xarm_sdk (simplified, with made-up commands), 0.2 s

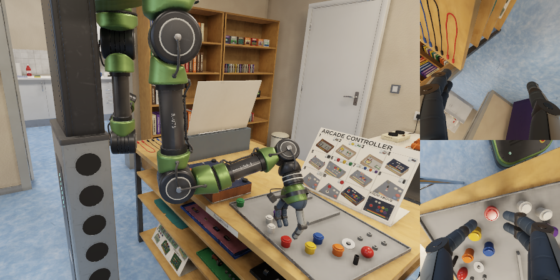R 387 -402 872, 0 0 -100, 26 97 0, 45, tips 0 -31 146, 12 30 147, -12 31 147. L 166 595 941, 16 53 -83, -85 -36 -39, 126, tips 0 75 145, 12 -74 147, -12 -74 147. Base. Camera -236 -837 1366, 55 78 -29, 82 -57 4
right.set_servo_cartesian([387.0, -402.2, 872.1, -180.0, -0.2, 165.1])
right.set_gripper_position(301)
right.move_thumb(0.0, -31.3, 145.5)
right.move_index(11.5, 30.5, 146.6)
right.move_middle(-11.5, 30.6, 146.7)
left.set_servo_cartesian([165.6, 594.6, 941.1, -155.0, 23.0, -57.0])
left.set_gripper_position(850)
left.move_thumb(0.0, 75.2, 145.4)
left.move_index(11.5, -74.1, 146.5)
left.move_middle(-11.5, -74.1, 146.5)
base.move(0.0, 0.0, 0.0)

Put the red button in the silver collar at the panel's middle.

right.set_servo_cartesian([387.0, -400.5, 856.6, -180.0, -0.2, 165.0])
right.set_gripper_position(302)
right.move_index(11.5, 30.6, 146.5)
right.move_middle(-11.5, 30.6, 146.6)
left.set_servo_cartesian([165.7, 594.5, 941.2, -155.0, 23.1, -57.0])
base.move(0.1, 0.0, 0.0)
